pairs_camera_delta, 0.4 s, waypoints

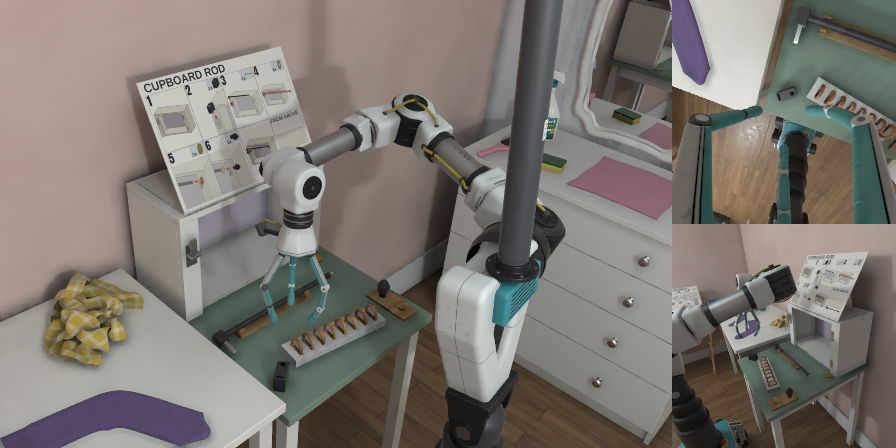R -92 184 1424, -8 91 40, 81 -18 57, 74, tips 0 -44 200, 38 22 200, -38 22 200. Base. Camera 1133, 7 -84 -54

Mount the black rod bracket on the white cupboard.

position x=-4 y=+42 z=+16 rotation rx=+0.9 ry=-27.8 rz=-11.2 grip=-1 thumb thumb_x=+0 thumb_y=+0 thumb_z=+0 index index_x=+0 index_y=+0 index_z=+0 middle middle_x=+0 middle_y=+0 middle_z=+0
